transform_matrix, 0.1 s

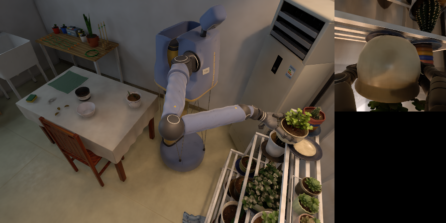R 806 -93 1266, 80 50 -33, -52 85 1, 132, tips 0 -81 177, 15 74 178, -15 73 178. Base. Camera 774 -1114 2140, -48 51 -72, 72 70 2
matrix: -0.285 -0.524 0.802 0.806 -0.170 0.852 0.496 -0.093 -0.943 0.006 -0.332 1.266; gripper: 0.132; thumb: 0.000 -0.081 0.177; index: 0.015 0.074 0.178; middle: -0.015 0.073 0.178
base: 0.000 0.000 0.000

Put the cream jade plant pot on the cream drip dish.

matrix: -0.283 -0.524 0.803 0.818 -0.169 0.852 0.496 -0.087 -0.944 0.005 -0.330 1.267; gripper: 0.117; thumb: 0.000 -0.049 0.180; index: 0.015 0.044 0.180; middle: -0.015 0.046 0.180
